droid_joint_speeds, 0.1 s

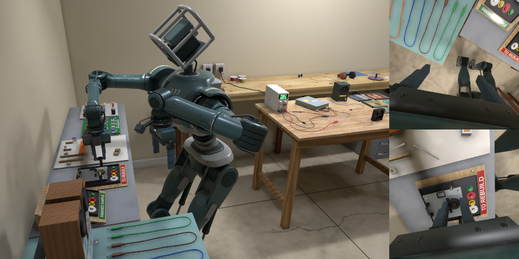R joints 94 29 -102 104 -88 80 0, 425 -81 89, -1 -1 -100, -96 26 0, 26. L joints 128 79 -103 136 -68 101 -121, 284 289 232, 0 0 -100, 0 -100 0, 110. Torso joints 375. Base. Camera 647 1144 755, -45 -79 -41, -87 49 0

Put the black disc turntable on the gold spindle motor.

[-0.13, -0.28, -0.04, -0.26, -0.09, -0.08, 0.04, 0.82, 0.00, 0.00, 0.00, 0.00, -0.01, 0.00, -0.01, 0.00, 0.000, 0.000, 0.000, 0.00]
